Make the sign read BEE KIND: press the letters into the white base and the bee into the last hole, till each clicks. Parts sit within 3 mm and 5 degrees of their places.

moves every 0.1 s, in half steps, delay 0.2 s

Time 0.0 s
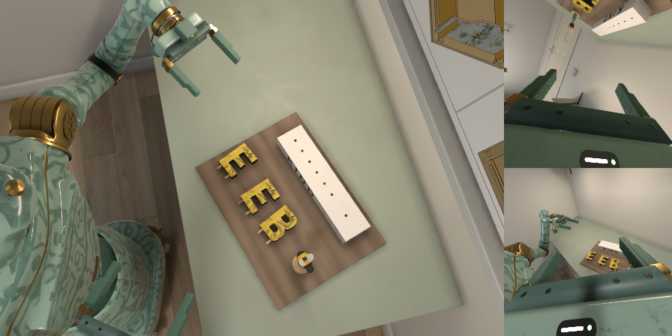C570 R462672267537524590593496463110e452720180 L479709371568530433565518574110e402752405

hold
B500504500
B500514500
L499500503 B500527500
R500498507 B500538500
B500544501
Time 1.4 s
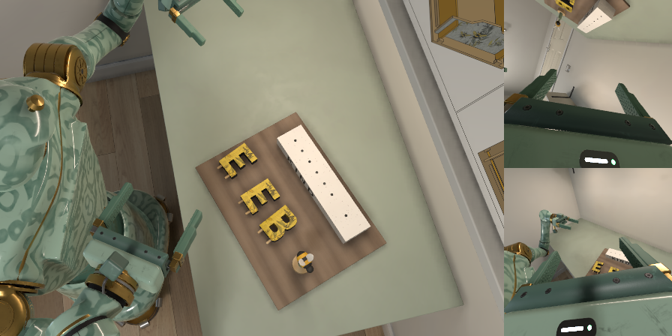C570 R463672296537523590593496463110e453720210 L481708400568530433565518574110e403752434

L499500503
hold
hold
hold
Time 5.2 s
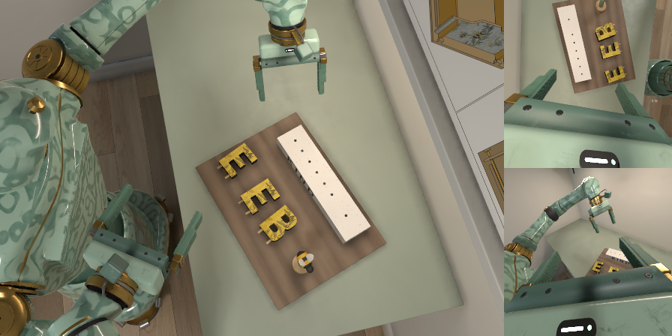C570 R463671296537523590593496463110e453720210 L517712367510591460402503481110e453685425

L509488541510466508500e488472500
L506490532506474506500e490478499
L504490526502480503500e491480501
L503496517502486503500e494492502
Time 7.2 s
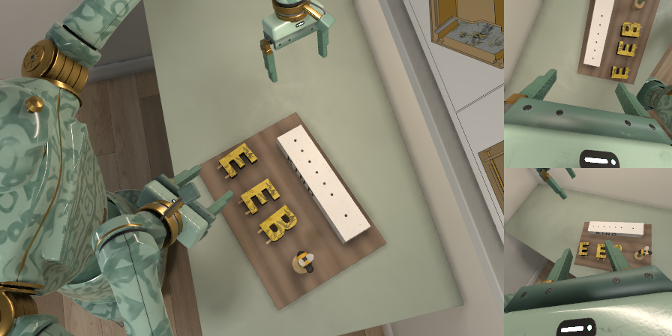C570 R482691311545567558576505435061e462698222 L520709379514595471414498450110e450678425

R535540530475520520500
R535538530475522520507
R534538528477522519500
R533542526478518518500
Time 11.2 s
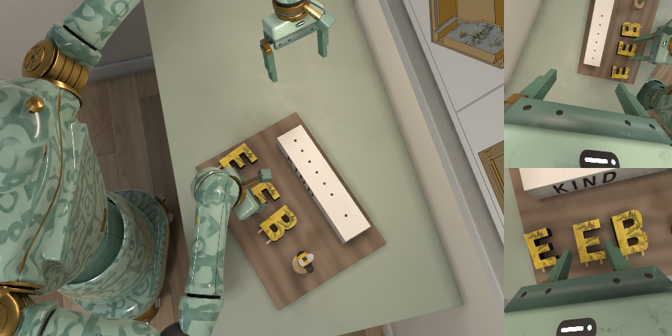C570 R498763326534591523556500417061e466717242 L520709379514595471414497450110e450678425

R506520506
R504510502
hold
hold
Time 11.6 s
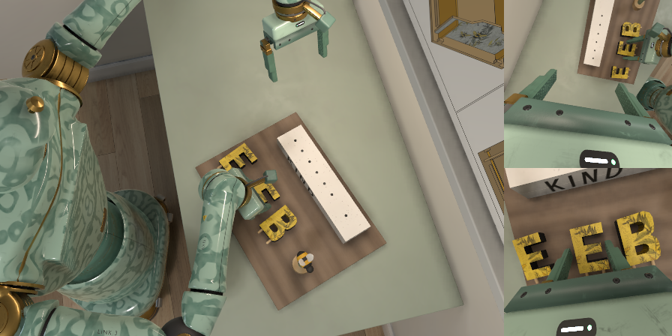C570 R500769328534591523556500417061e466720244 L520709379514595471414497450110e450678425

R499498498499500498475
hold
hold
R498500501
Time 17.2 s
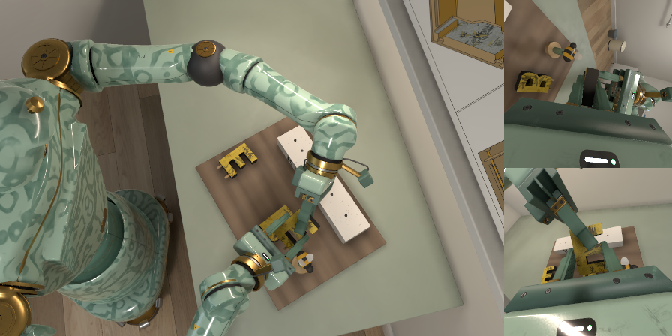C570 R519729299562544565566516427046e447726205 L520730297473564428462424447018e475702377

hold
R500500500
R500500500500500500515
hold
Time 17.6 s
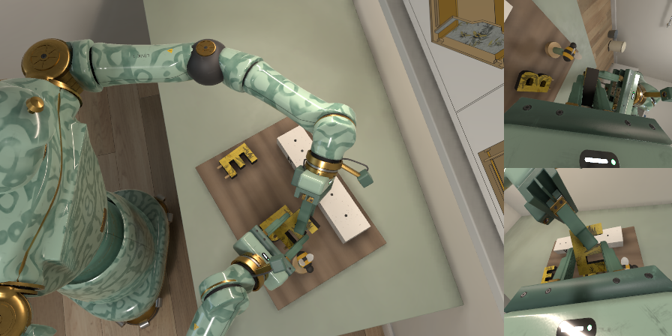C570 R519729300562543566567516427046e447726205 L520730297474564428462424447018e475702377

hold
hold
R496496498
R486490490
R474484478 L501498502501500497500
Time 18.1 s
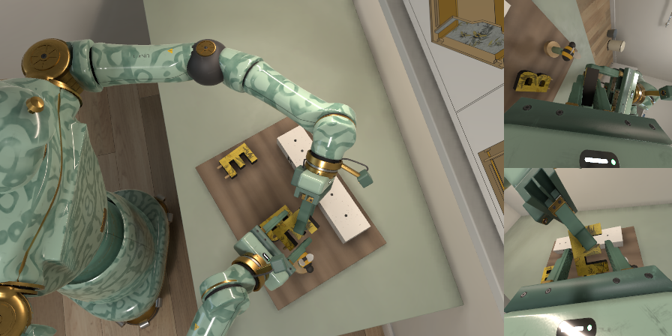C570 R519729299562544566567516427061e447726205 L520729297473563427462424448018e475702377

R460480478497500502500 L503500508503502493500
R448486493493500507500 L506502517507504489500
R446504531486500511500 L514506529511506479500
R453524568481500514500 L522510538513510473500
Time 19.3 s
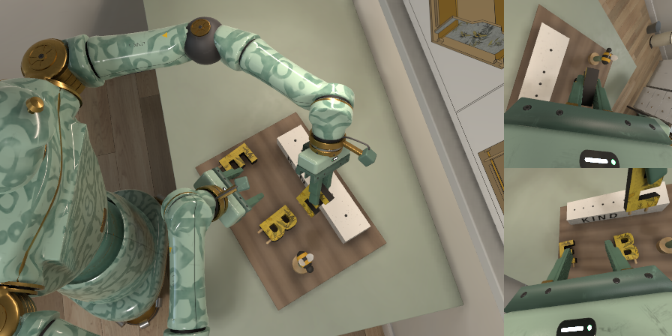C570 R493740330547576545562507422061e466712237 L532735317500586449425466443018e473694388

R463542568481500514500e508468595 L527512542516510469500
R472548546484500512500 L525516536515510472500
R485554521488500510500 L521530518512506478500
R493552504491500508500 L515536502508504486500
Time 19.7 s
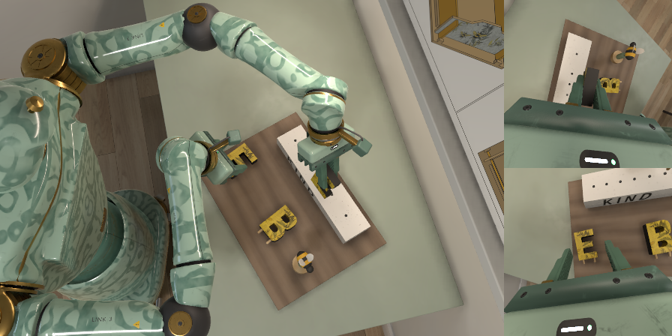C570 R484749347538587532562502421061e468707258 L538738326517590459415492447018e471693394

R496536498494500506500 L508532497
R499514498 L503520498
L499510498
L497502499
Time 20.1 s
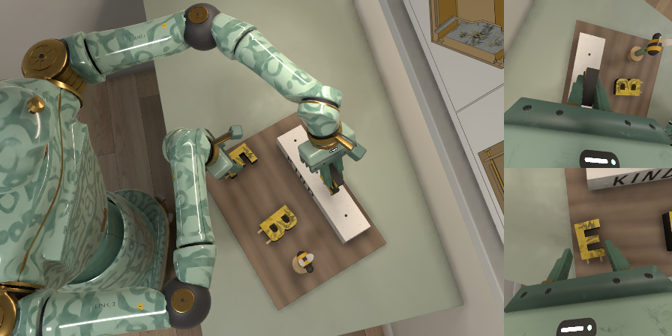C570 R483759348533591526561500421061e468710261 L541744328523590463413502450018e472696394

hold
hold
L500504500499500498500
L502508499497500499500
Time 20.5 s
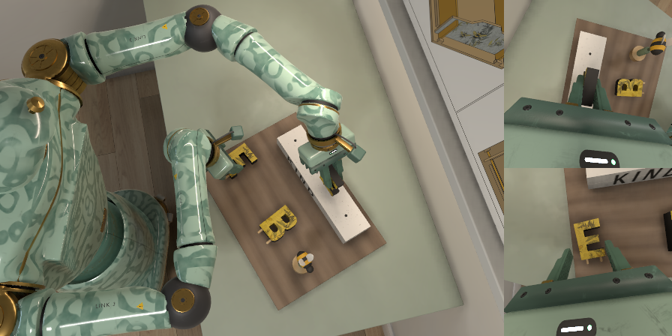C570 R482759348533591526562500421061e468710261 L541745327523590463414502450018e472697394

L500510500
L500508500497500499500
L498508501
L497508499
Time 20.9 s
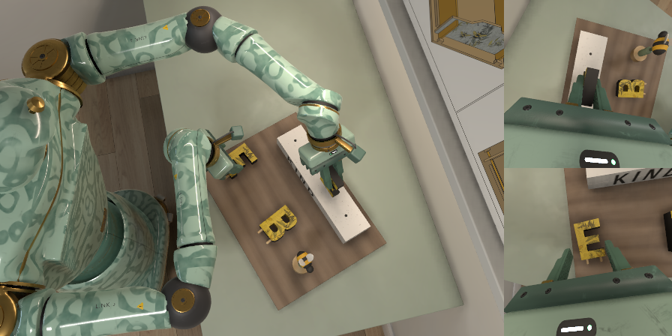C570 R482759348533591526562500421061e468710261 L542748327524589461414501450018e472699394

L499508498
L500506500
L498504501
hold
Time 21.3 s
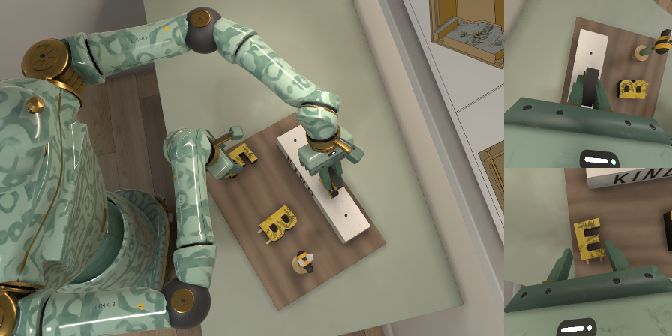C570 R482759348533591526562500421061e468710261 L541750327524589461413501450018e472700395

hold
hold
L498504501
L498512501
L498516501
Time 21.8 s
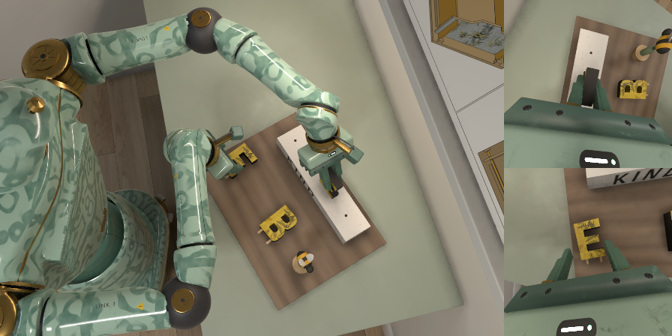C570 R482759348533591526562500421061e468710261 L541750327524589460413501450018e472700395

L498516501
L498520501
L499526503
hold
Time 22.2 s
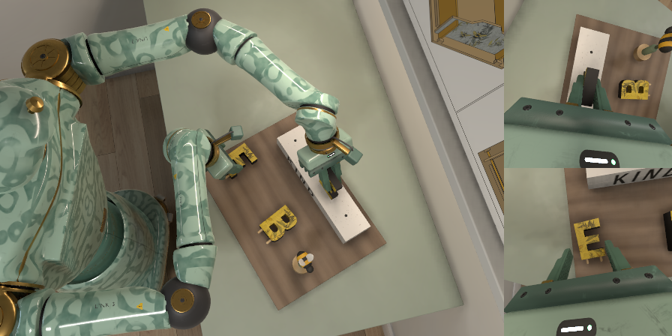C570 R482759348533591526562500421061e468710261 L541751327525588460413501450018e472701395

L499526503
hold
hold
L499514503
L499506503
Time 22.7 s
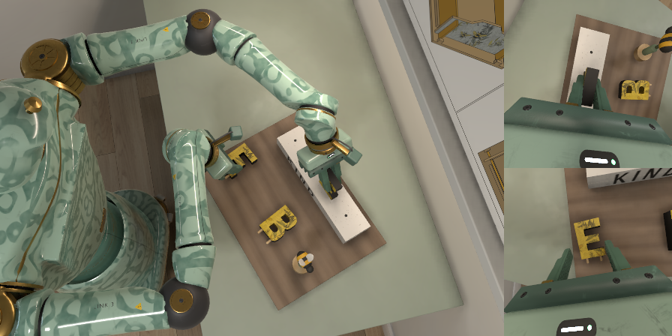C570 R482759348533591526562500421061e468710261 L541752327525588460413502450018e472701395

L498498501
L498494501
L499492503
hold
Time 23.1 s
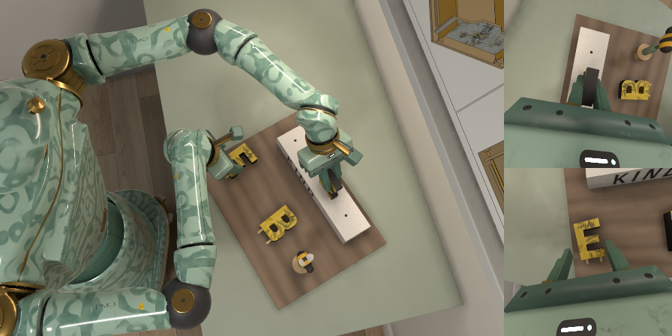C570 R483759348533591526562500421061e468710261 L541752327524589461413501450018e472701395

hold
R501506502 L498492501500500500517
R502514503
R506526506
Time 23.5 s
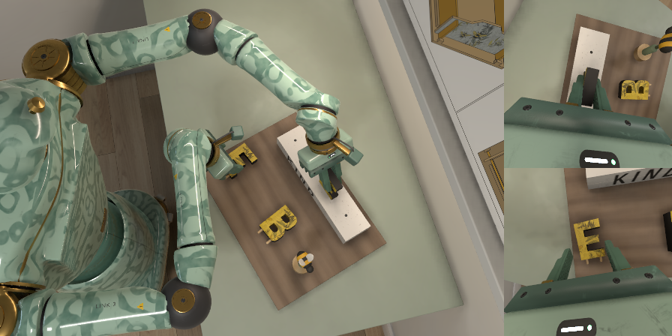C570 R483759348533591526562500421061e468710261 L541752327524589460413501450019e472701395

R511534507
R513534509
R510530508
R506520506499500498500
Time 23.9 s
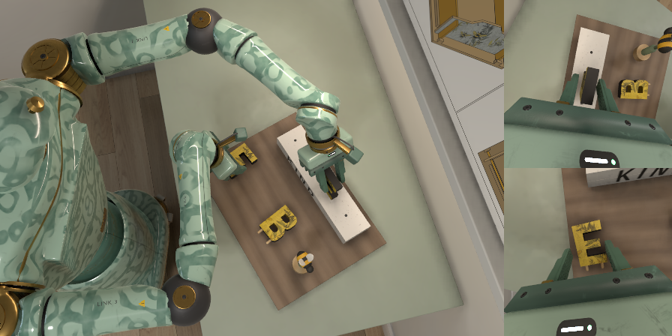C570 R485766350532591526562500421061e467715263 L541751327524589460413501450035e472701395

R502510503
R500504500
hold
hold
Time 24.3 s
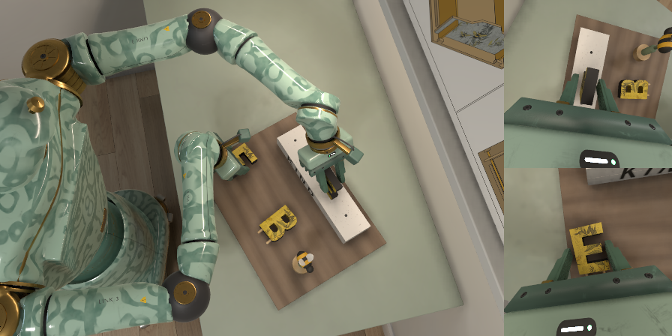C570 R486769351533591525562500421061e466716264 L541751327524589460413501450035e472701395

R498498501500500500475 L498500501
hold
hold
hold
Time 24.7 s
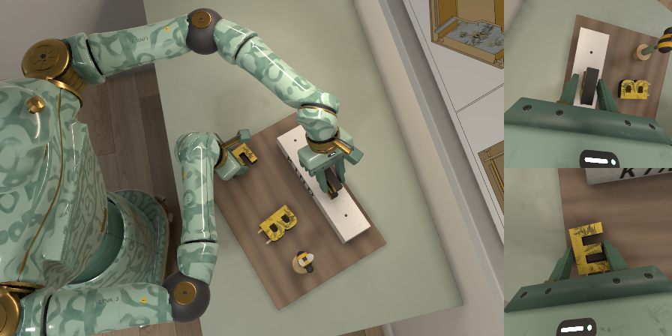C570 R486769351533591525562500421046e466716264 L541751327524589460413501450035e472701395

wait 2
R500490500 L497488502
R500476500502500499500 L494474506500500500504
R503448498507500496500 L491450513500498500500
R508424495513500494500 L488432519498498501500
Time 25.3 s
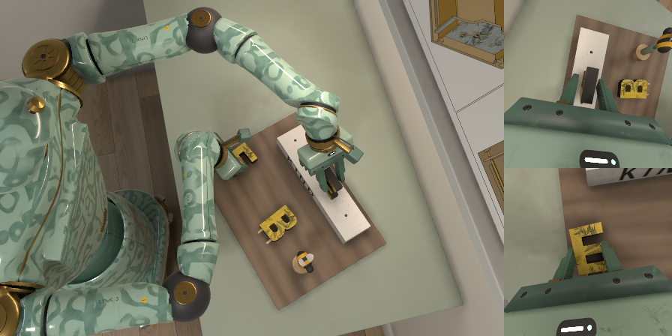C570 R486767351533591526561500421046e467715264 L541749328524589460413501450039e471699396

R524412485521500489500 L483424522495496508500
R539412475528498485500 L480424524492494517500
R547412470532498483500 L480432524488492526500
R548412467532498483500 L478440526487490532500
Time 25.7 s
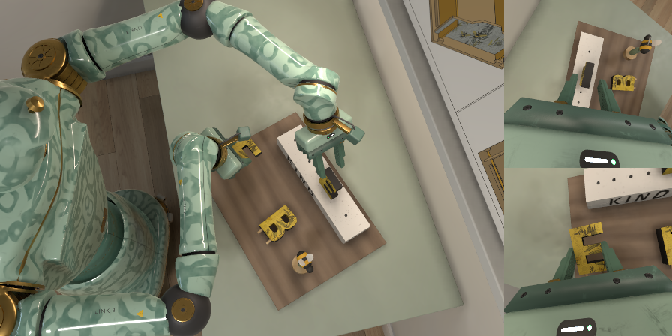C570 R491749347540583539562507422046e468710253 L538733333520589458416494447039e469692400

R550410466533498481500 L477442527488488534500
R550412466532500480500 L477442527488488534500
R550410466532500480500 L477440527486490535500
R546412468533498481500 L475442525486490535500
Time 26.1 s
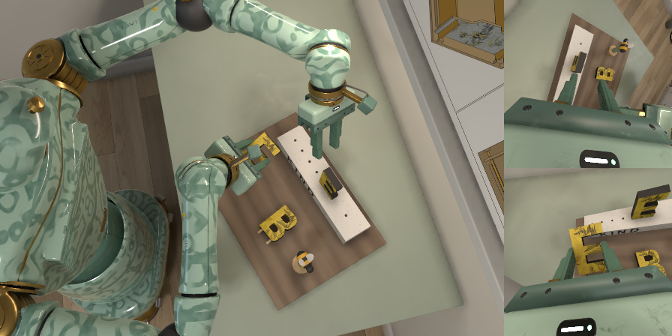C570 R502729340550565558564516425046e467711238 L533720339503587451425469441039e468687400

R542422469530498484500 L477440524488490534500
R533438474525500487500 L478442526489490535500
R519462486515500490500 L477442527487488536500
R507486496 L477444527488488534500
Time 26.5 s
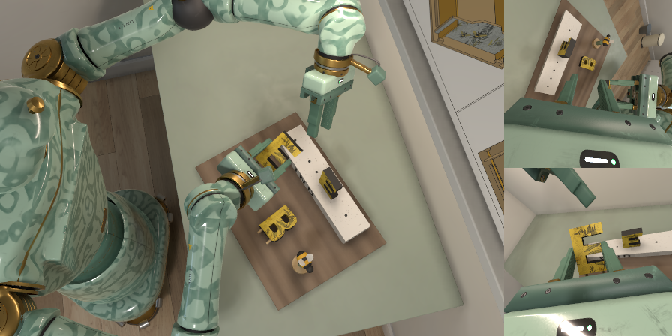C570 R511713333556544570568524430046e464715229 L528707344486580442441446439039e469682395

R501494502 L477446524490490532500
L477452517489492531500
L478478495492494521500
L478506476496496512500
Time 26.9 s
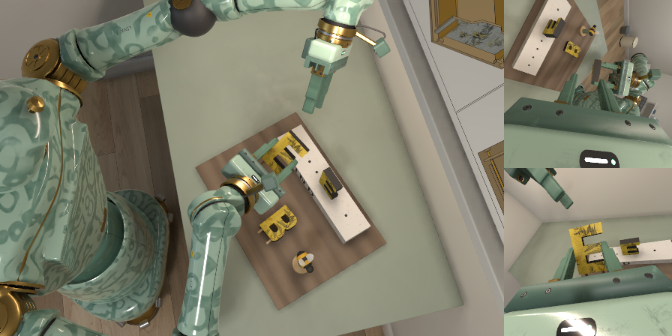C570 R512711333557542571568525431046e464715229 L524696349473570434462429441039e469679388

R498500501 L479528466497498507500
L479536459
L483532461
L487524472
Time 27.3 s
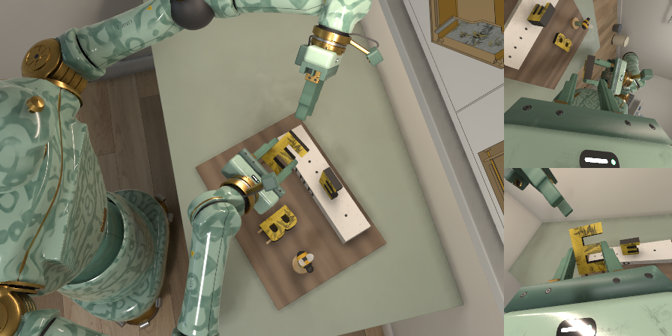C570 R513711333557542571568525431046e463716229 L519701343470567432467426442039e468683398

L491512486
hold
L500500500
hold
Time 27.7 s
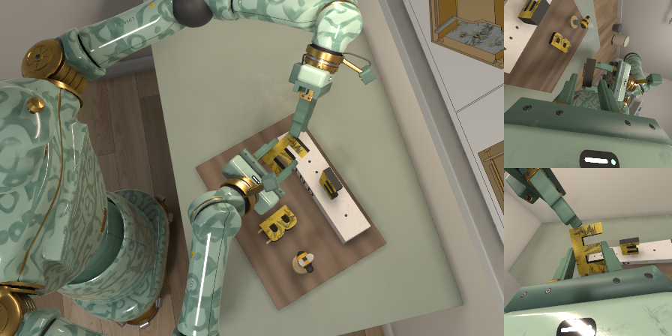C570 R513711333557542571568525431046e463716229 L518704339470567432467426442039e468685401

hold
L495502496500498500500
L494506490
L490514480e497502507
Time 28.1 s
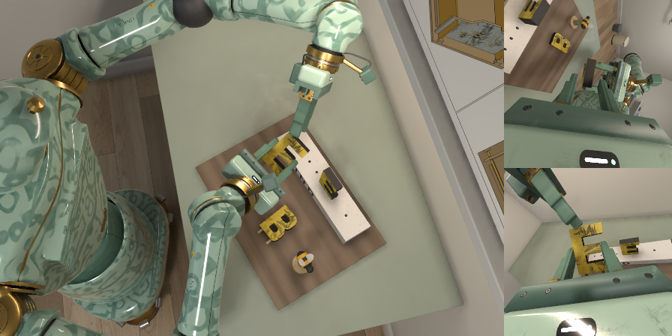C570 R513711333557542571568525431046e463716229 L517704339470567432468426442039e468686401

L486522471
L485524472
L487524475500498500500
L491516482
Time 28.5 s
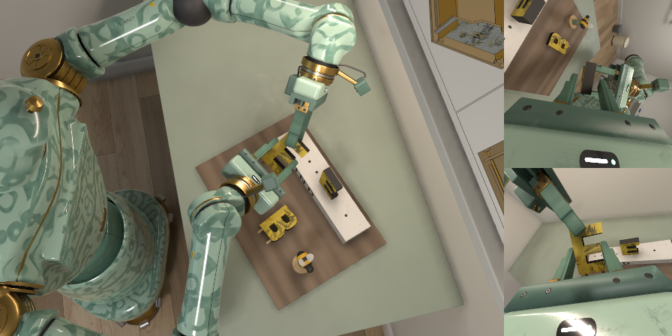C570 R512711333557542571568525431046e463715229 L515709333470567432468426441039e468687402

L494506490
L497502495
hold
L498500501500500500470
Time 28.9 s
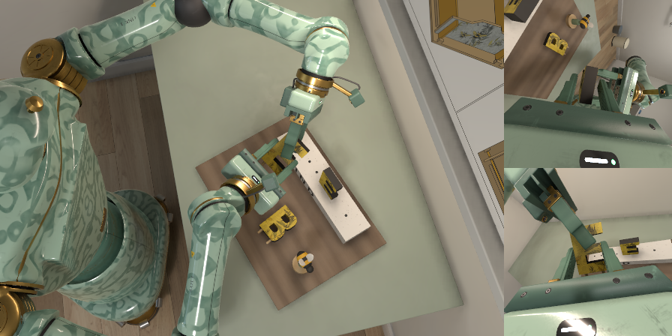C570 R513711333557542571568525431046e463715229 L514711331471567431468426441039e468689403

hold
hold
hold
hold
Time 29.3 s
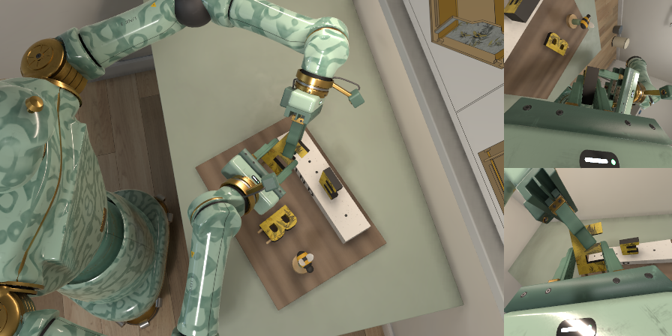C570 R513711333557542571568524431046e463715229 L514712331471567432468426441018e467689403

hold
R498498501500500500515
hold
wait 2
R493494493
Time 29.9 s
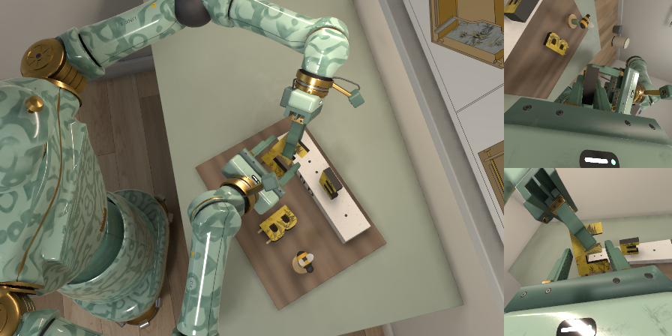C570 R513711333557542571568524431061e463715229 L514712331471567431468426441018e468689403

R482488478
R472486463498500501507 L500502500501502497500
R465494449493500504500 L505508504505504492500
R470520445485500510500 L511518510508506483500
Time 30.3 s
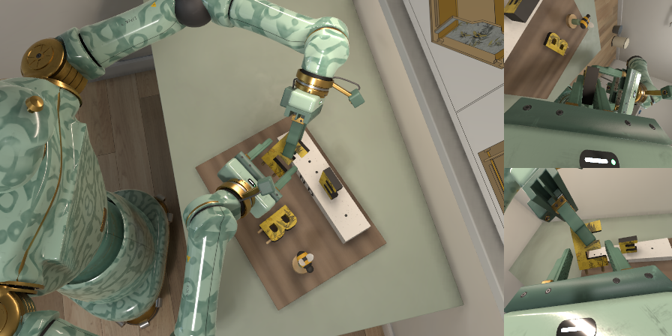C570 R509709328557542571568524431068e462714225 L514712331471567432467426441017e468689403

R484554451475500516500 L514530515512510474500
R495578458467500519500 L519536519514512470500
R498584459467500519500 L522536519515512467500
R497584457465500520500 L522536519515514467500
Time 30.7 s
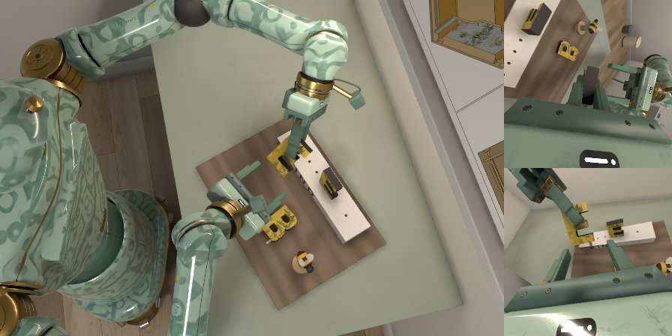C570 R505719318552559562566519427068e459711218 L517718334479576439451438439017e467688403

R497584457465500520500 L522536519515514467500
R498582459467500519500 L523536518515512467500
R496584460467500519500 L523536518514512465500
R494580468470500516500 L522534519514512465500
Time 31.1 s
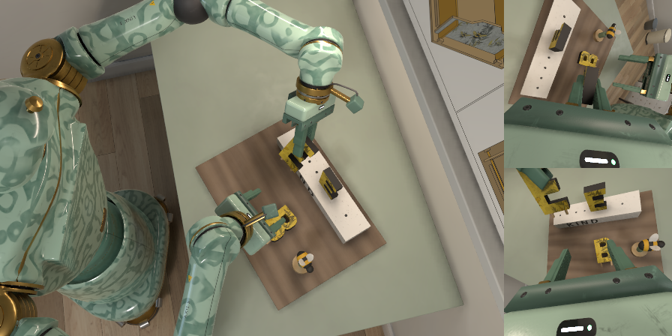C570 R505738309542579544564509424068e459709217 L523726338493586449432459440017e467689405

R494578480475502513500 L522534519515512467500
R495566489482502509500 L523534518515512467500
R498548494490500506500 L522536517516512469500
R498528497493500504500 L520542509512510474500
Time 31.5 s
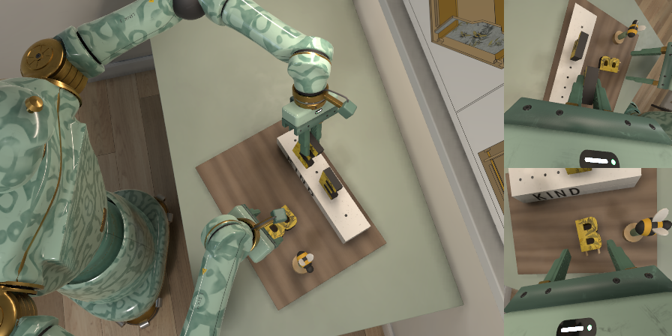C570 R505755304534590528563501422068e461711220 L528734342511590459419484444017e465690409

R497510499 L516546499507508481500
L511542495505504490500
L504530495
L499516498501500497500
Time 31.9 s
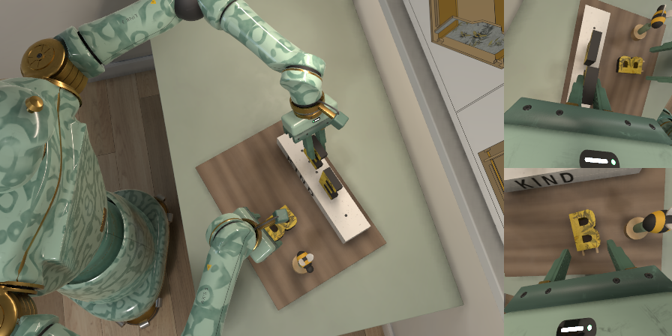C570 R505759304532591526563500422068e461711222 L532744343521591464414500449017e465694410

hold
hold
L499498498
hold
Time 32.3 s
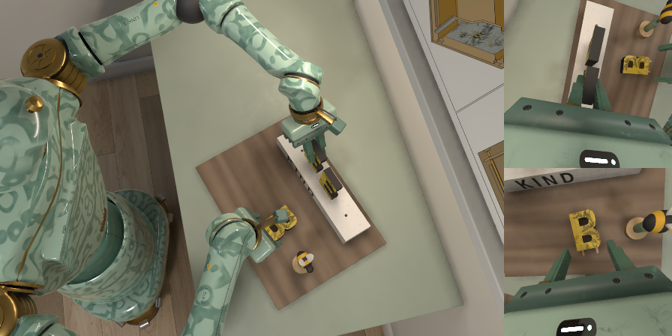C570 R505759304532591526563500422068e461711222 L532746342522590464414501449017e465695410

L499500498
L502504499497500499500
L502508499496500498500
L502508499
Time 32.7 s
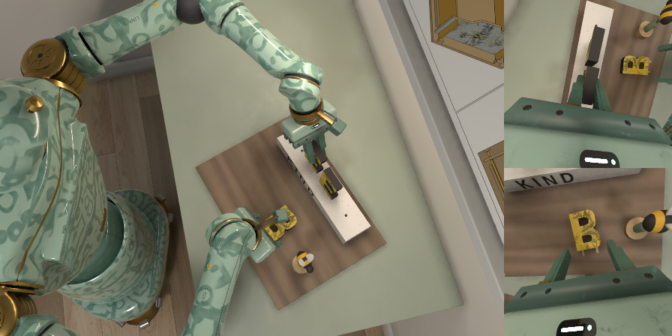C570 R505759304532591526563500422068e461711222 L533747342522590463414501449017e465696410

L499506498
L497508499
L498508501
L498508501
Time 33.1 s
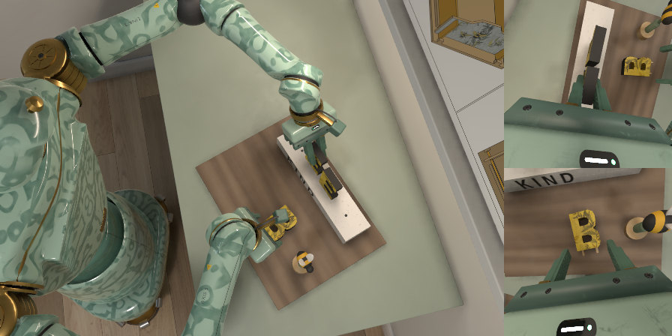C570 R505759304532591526563500422068e461711222 L533749342523590462414501449017e465697410

L500506500
hold
hold
hold
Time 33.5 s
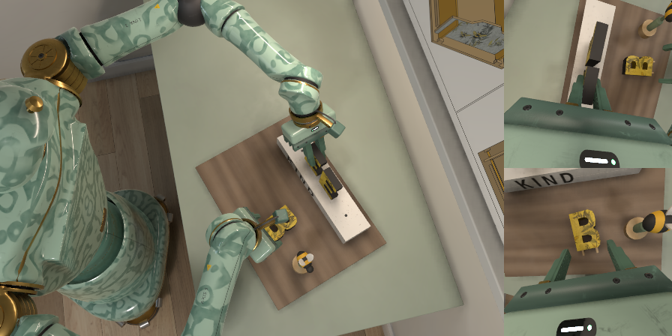C570 R505759304532591526563500422068e461711222 L533750342523590462414501449017e465698410

L498504501
L498512501
L500516500
L500514500
L498522501
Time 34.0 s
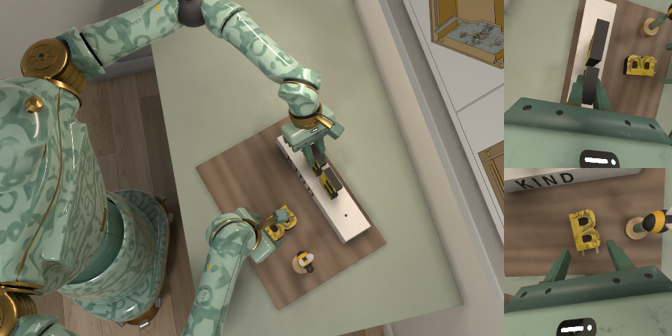C570 R505759304532591526563500422068e461711222 L533752342523589462414501449017e465699410

L499528503
hold
L501526502
hold
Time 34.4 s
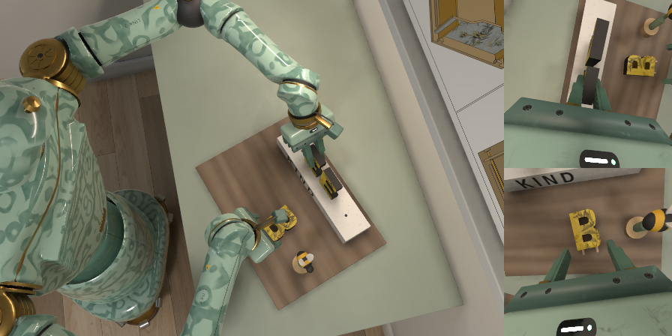C570 R504759304532591526563500422068e461711222 L533752342524589462414501449017e465699411

hold
L501516502
L501506502
L501500502
L501494502
hold
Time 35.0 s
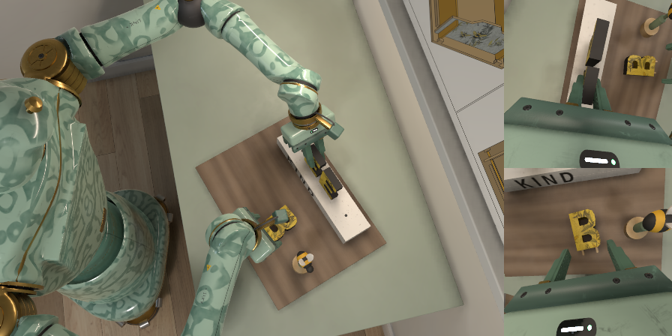C570 R505759304532591526563500422068e461712222 L533752342523590462414501449017e465699411

hold
L498494501
hold
L498492501500498500517
R499506503
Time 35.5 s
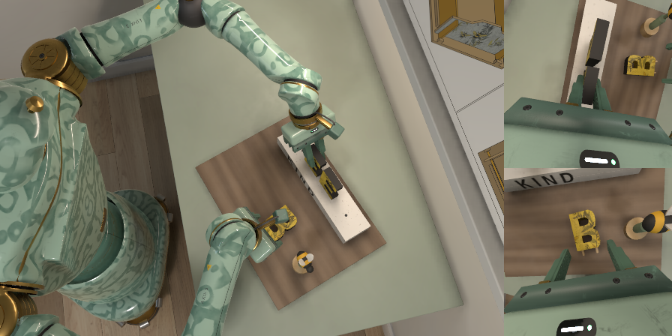C570 R505759304532591526563500422068e461711222 L533752342523590462414501450017e465699411

R503514505 L498494501
R508526509
R512534511
R512534511
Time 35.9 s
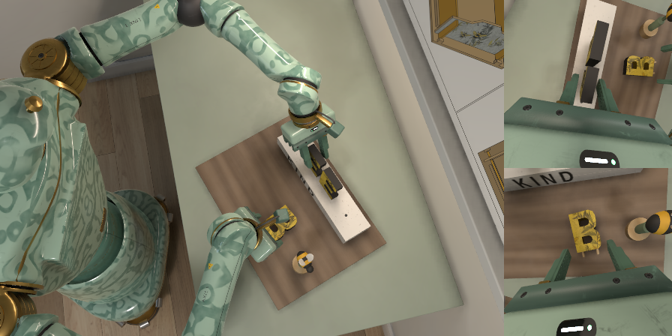C570 R506762305532591526563500422068e461713223 L533751342524589462414501449034e465698411

R508528509
R506520506
R502510503
R501504502
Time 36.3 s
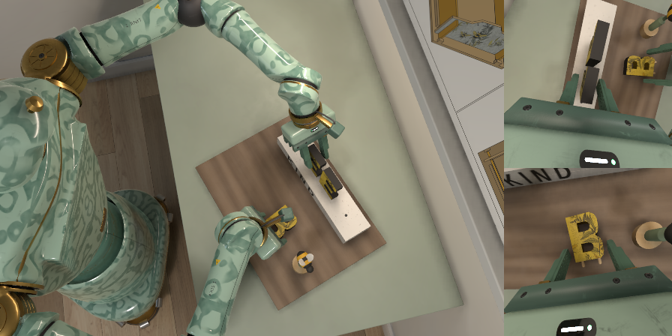C570 R508768307532591526563500422068e462717226 L533751342524590462414501449034e465699411

R500500500
hold
R499498498500498500475
hold
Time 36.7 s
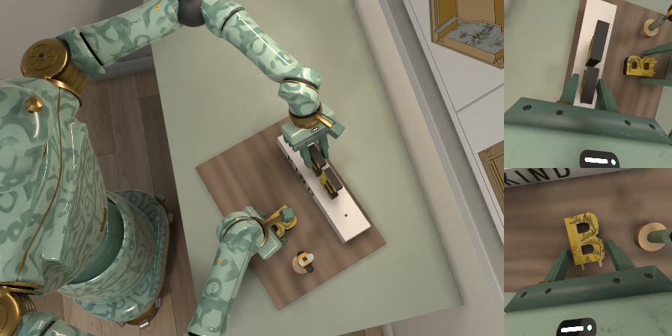C570 R508769307532591526563500422068e462717226 L533751342523590462414501449034e465699411

hold
hold
R498498501
hold
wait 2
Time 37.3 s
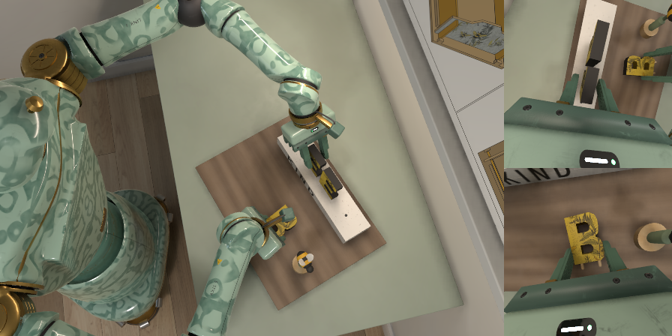C570 R508769307532591526563500423053e462717226 L533751342523590462414501449034e465699411

R500490500 L497490502
R500478500502500499500 L496478505500500500504
R498452501 L493456511
R498428501503500498500 L489436516498500501500
R500412507508500497500 L486430523497498507500
